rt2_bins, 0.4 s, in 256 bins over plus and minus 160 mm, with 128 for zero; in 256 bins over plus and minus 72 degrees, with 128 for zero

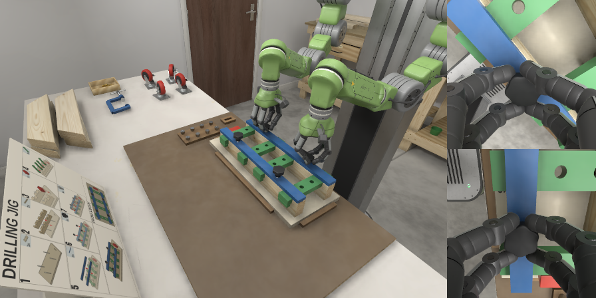R 465 -72 982, 0 0 -100, 100 2 0, 4, tips 21 -9 144, 18 11 145, -18 12 145, -18 -11 145. L 463 137 981, 0 0 -100, 77 -64 0, 3, tips 24 5 142, 18 -14 145, -18 -3 142, -18 10 143. Base. Camera 997 521 1481, -40 -68 -61, -85 52 -1

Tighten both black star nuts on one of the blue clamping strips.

0 128 128 128 128 128 132 219 128 102 139 128 163 145 128 162 145 128 93 145 129 128 128 128 129 132 214 130 150 136 128 99 142 128 99 140 128 158 141 128 128 128
